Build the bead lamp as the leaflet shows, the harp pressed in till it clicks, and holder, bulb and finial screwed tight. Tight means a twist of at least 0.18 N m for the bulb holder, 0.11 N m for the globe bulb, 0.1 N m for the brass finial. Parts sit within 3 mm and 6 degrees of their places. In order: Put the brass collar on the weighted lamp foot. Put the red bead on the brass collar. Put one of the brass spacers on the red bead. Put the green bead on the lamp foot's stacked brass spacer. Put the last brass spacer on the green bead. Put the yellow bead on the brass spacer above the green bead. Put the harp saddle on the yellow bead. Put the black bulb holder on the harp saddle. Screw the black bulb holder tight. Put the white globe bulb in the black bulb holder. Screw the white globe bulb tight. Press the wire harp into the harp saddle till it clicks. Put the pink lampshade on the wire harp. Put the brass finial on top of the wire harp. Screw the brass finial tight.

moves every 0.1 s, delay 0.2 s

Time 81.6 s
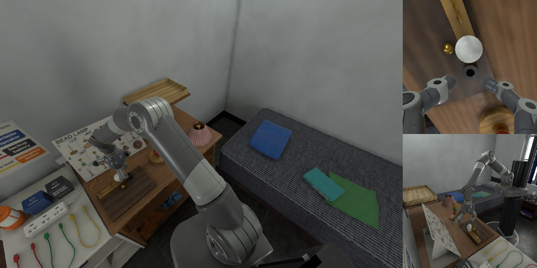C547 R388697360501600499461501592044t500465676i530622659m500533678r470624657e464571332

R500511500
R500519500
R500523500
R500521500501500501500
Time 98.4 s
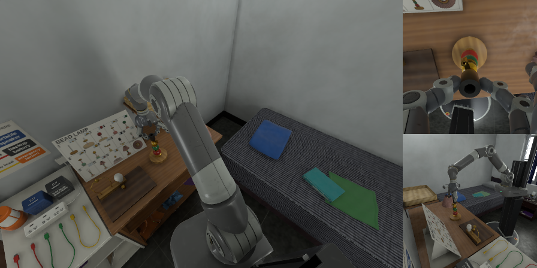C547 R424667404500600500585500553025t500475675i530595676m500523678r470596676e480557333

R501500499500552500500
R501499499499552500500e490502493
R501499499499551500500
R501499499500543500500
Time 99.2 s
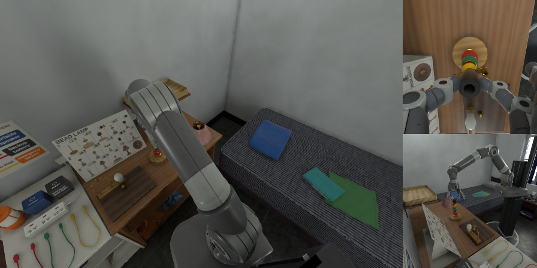C547 R424667404500600500567500426025t500474675i530595676m500523678r470596676e472558326

Rt500515495i500497501m500476491r500496502
Rt500509497i500499500m500486495r500498501
Rt500502499i500501500m500497499r500501499
Rt500499500m500501500
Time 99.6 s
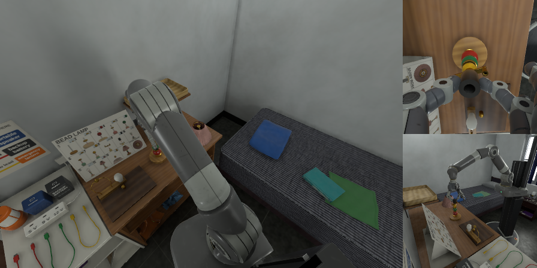C547 R424667404500600500567500426026t500474675i530593677m500523678r470593677e471558326

Rt500498500m500502500r500502499
Rt500497500m500503500
Rt500494500i500506497m500506500r500506497
Rt500493500i500517491m500506500r500515492
Rt500496500i500519489r500517491
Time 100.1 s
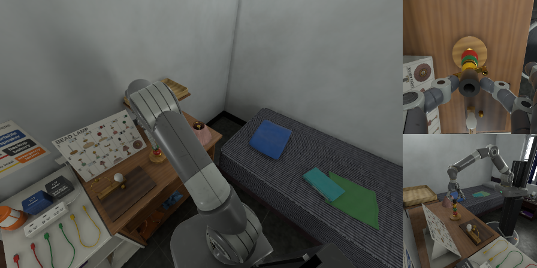C547 R424667403500600500567500426033t500470676i530594677m500527678r470596676e471558326

Rt500499500i500516490r500520487
Ri500514490r500514490
R500500500500492500500i500511491r500510492
R500500500500472500500
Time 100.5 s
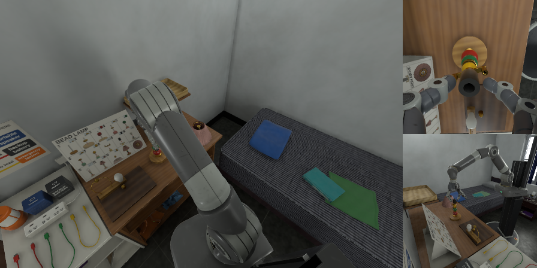C547 R424667403500600500567500426043t500465676i530615665m500532678r470616664e471558326

R500500500500455500500r500503497
R501500500500449500500i500502498
R500500500500448500500
R500499500500448500500e514499510
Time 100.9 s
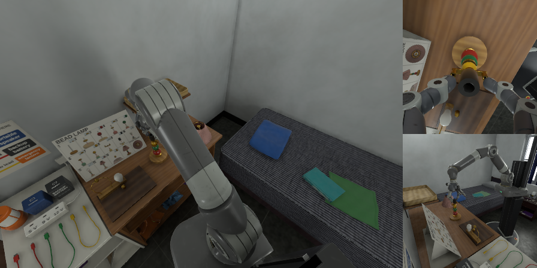C547 R424667403500600500594500466043t500466676i530623658m500532678r470623658e474558328

R500499500500449500500
R501500500500449500500
R500500500500449500500
R500500500500449500500
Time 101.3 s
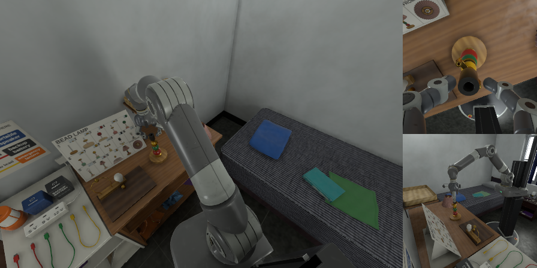C547 R424667403500600500590500543043t500466676i530624657m500532678r470624657e479557332

R500500500500449500500
R501500500499449500500
R500500500499448500500
R500500500500449500500e513503510
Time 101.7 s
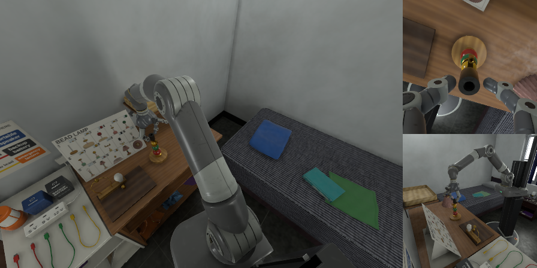C547 R424667403500600501532499595043t500466676i530624657m500532678r470624657e484557335

R500499500500449500500
R501499500500449500500
R500500500500449500500
R500501500500449500500
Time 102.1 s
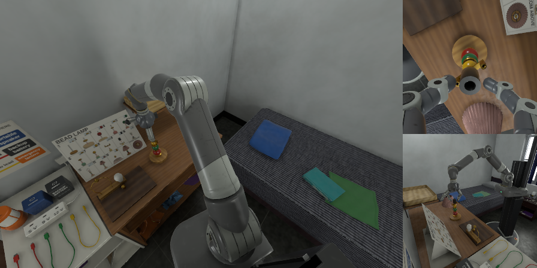C547 R424666404500600500455500589043t500466676i530624657m500532678r470624657e489559339

R500500500500448500500
R500500500500448500500
R500500500500449499500
R501500500500449499500
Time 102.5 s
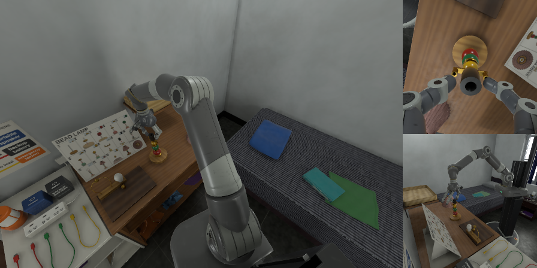C547 R424666403500600500405499530043t500466676i530624657m500532678r470624657e493560342

R500500500500449500500e510506509
R500500500500450500500
R500499500500451500500
R500500500500451500500
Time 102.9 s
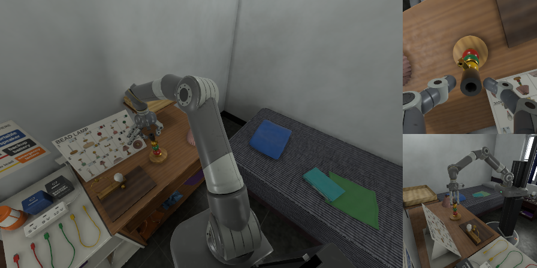C547 R424666404500600500412500453043t500466676i530624657m500532678r470624657e497562346

R500500500500452500500
R500500500500452499500
R500500500500455499500
R500500500500472500500
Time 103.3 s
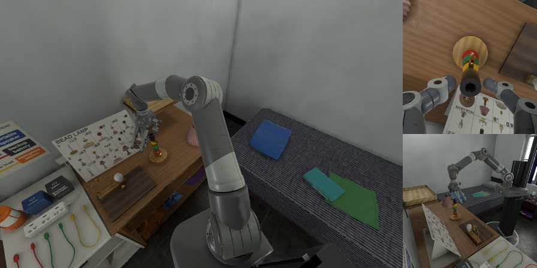C547 R424666403500600500467500405043t500466676i530624657m500532678r470624657e500564348

R500500500500491500500
hold
hold
Rt500504500m500496500
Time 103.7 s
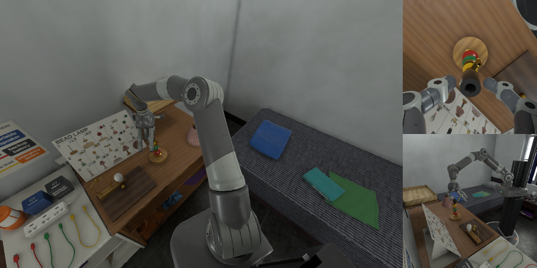C547 R424666403500600500502500400043t500466676i530624657m500532678r470624657e501565350

Rt500511500m500488500
Rt500511500m500488500
Rt500512500m500488500
Rt500503499i500499501m500493497r500499501
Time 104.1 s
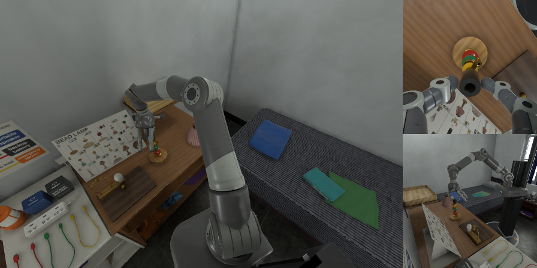C547 R424666403500600500501500400031t500472676i530624657m500526678r470624657e501565350

Rt500512495i500495504m500478490r500496504
Rt500521490i500493506m500465482r500493506
Rt500523489i500492506m500462481r500492506
R500499501500503500500t500525489i500492506m500461481r500492506
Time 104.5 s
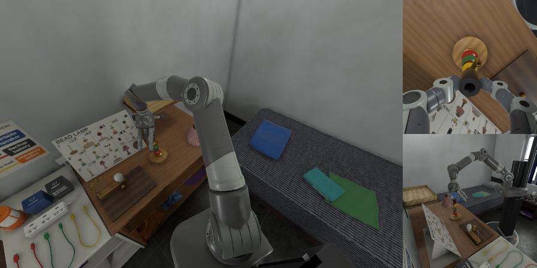C547 R424666403500600500501500400026t500474676i530622659m500523678r470622659e501565350

R500499500500520500500i500492506r500492506e500499500
R500499500500539500500t500524490i500492505r500492505
R501499500500548500500i500492505r500492505
R501499501501550500500i500492505r500492505
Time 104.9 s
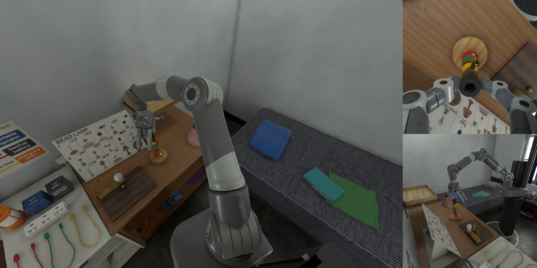C547 R424667403500600500480500402025t500475675i530612667m500523678r470612667e500566350

R501499501501550500500i500492505r500492505
R501499501500549500500i500492504r500492505
R501499501500550500500i500492504r500493504
R501499501501551500500e495496494
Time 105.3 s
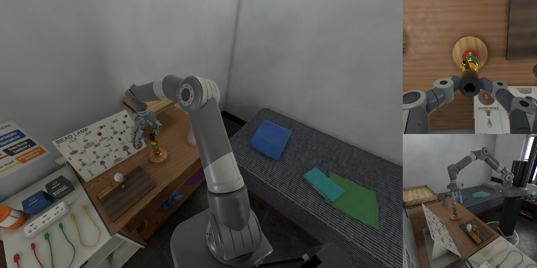C547 R424667403500600500418500443025t500475675i530602673m500523678r470602673e497563347

R501499501501551500500
R502499502500551500500
R502499502500552500500
R502499501500552500500
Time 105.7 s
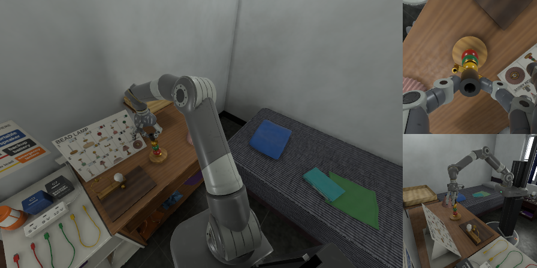C547 R424667403500600500402500517025t500475675i530596676m500523678r470597676e495561344

R502499501500552500500
R502499501500552500500
R502499501500551500500
R502499500500551500500
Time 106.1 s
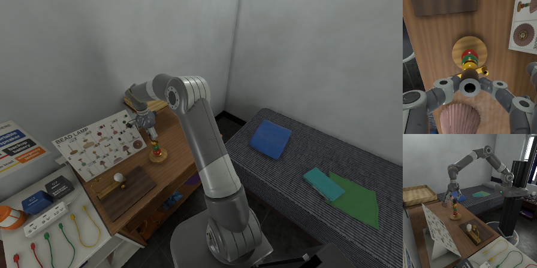C547 R424667403500600500444500583025t500475675i530596676m500523678r470597676e490559341

R502499500500552499500
R502500500500552500500e492498494
R502500500500552500500
R503499500500552500500
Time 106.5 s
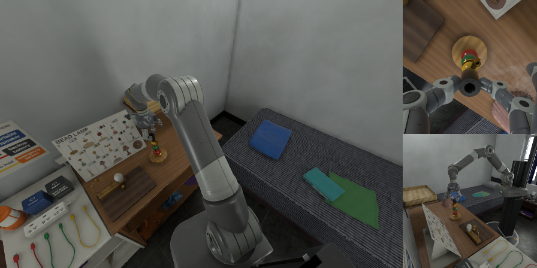C547 R424667403500600500519500598025t500475675i530596676m500523678r470597676e486558337

R502499500500552500500
R501500500500552500500
R501500500500551500500
R502499499500551500500
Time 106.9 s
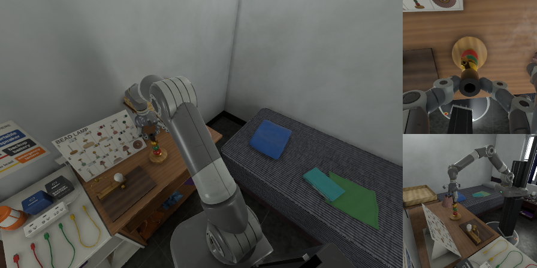C547 R424667404500600500584500554025t500475675i530596676m500523678r470597676e482557333

R502499499500552500500
R501499499500552500500e491500493
R501499499500552500500
R501499499500551500500
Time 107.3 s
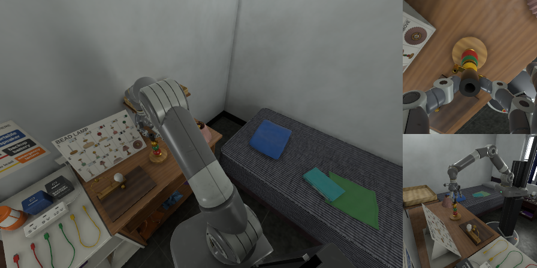C547 R424667404500600501598500479025t500475675i530596676m500523678r470597676e476557329

R501499499500536500500
R501499499500515500500
hold
hold
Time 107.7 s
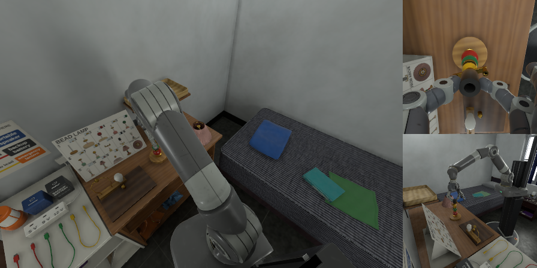C547 R424667404500600500567500426025t500475675i530596676m500523678r470597676e472558326

Rt500516494i500499500m500474489
Rt500504499i500499500m500493498
Rt500499500i500501500m500501500
Rt500498500i500501500m500502500
Rt500497500m500503500
Rt500496500i500503498m500506500r500503498
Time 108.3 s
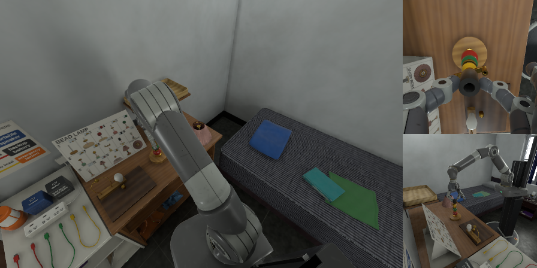C547 R424667403500600500567500425029t500472676i530596676m500524678r470597676e472558326

Rt500493500i500516491m500507500r500515491
Rt500495500i500520489m500505500r500520487
Rt500498500i500519488r500518488
Ri500513490r500513490
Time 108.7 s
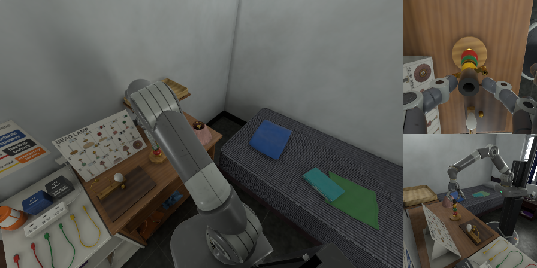C547 R424667403500600500567500425040t500467676i530605671m500531678r470605671e472558326

R500500500500493500500i500505496r500509493
R500500500500474500500i500508493
R500500501500456500500i500505496r500503497
R500500500500449500500i500504496
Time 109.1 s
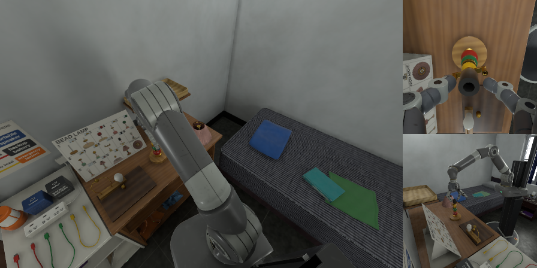C547 R424667403500600500574500432043t500466676i530619662m500532678r470622659e472558326

R500500500500448500500r500501499
R500500500500449500500
R501500500499449500500
R501500500499449500500e514501511
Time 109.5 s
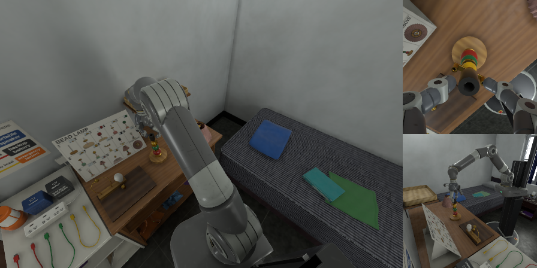C547 R424667404500600501600500503043t500466676i530624657m500532678r470624657e476557330

R500500500500448500500
R500499500500449500500
R500500499500449500500
R500500500500448500500
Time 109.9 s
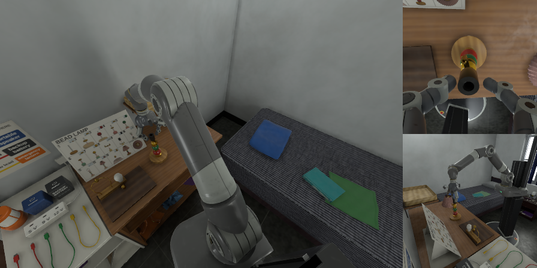C547 R424667403500600501568499574043t500466676i530625657m500532678r470625657e482557334

R500500500499449500500
R500500500499449500500
R500500500500449500500
R501499500500449500500e513503510
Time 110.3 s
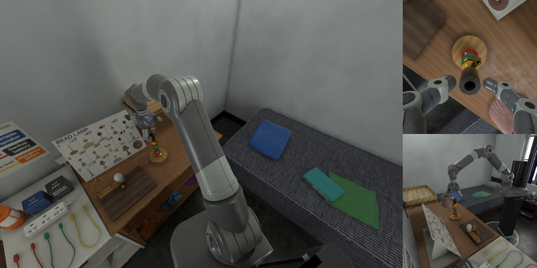C547 R424667403500600500495500600043t500466676i530625657m500532678r470625657e486558337

R501500500500448500500
R501500501500449500500
R499500500500449500500
R499500500500449500500
